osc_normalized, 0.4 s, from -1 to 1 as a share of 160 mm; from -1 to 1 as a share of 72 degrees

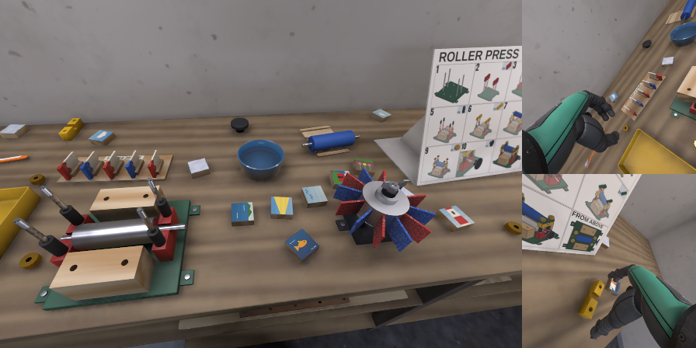R 367 -819 64, -17 -19 -97, 73 -69 1, 96, tips 15 -10 124, 24 104 125, 6 104 125, -10 40 66, -22 39 60. L 498 448 243, -1 0 -100, -90 43 1, 28, tips 15 -26 124, 24 -68 125, 6 -69 126, -10 -40 66, -21 -39 60. Base. Head -7 36. Camera 162 -11 393, 69 -10 -71, -12 -99 2

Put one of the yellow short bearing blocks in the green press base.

[0.036, -0.007, -0.207, 0.000, 0.000, 0.000, -1.00, 0.000, 0.000, 0.000, 0.000, 0.000, 0.000, 0.000, 0.000, 0.000, 0.000, 0.000, 0.000, 0.000, 0.000, 0.000, 0.000, 0.000, 0.000, 0.000, 0.000, 0.000, 0.40, 0.000, 0.000, 0.000, 0.000, 0.000, 0.000, 0.000, 0.000, 0.000, 0.000, 0.000, 0.000, 0.000, 0.000, 0.000, 0.000, 0.000, 0.000, 0.000, 0.000]
